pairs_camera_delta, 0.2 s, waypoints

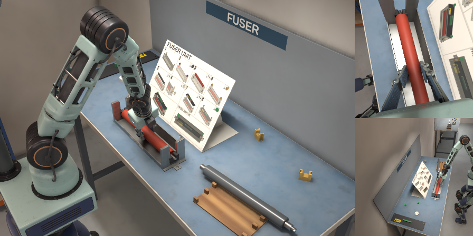R -120 54 1529, 1 46 89, 77 -57 29, 39. Base. Camera 1013, -2 -79 -61

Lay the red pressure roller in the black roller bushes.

position x=+0 y=+0 z=-1 rotation rx=+0.1 ry=+0.0 rz=+0.0 grip=-8 | base forward=+0 left=+0 turn_left=+0.0
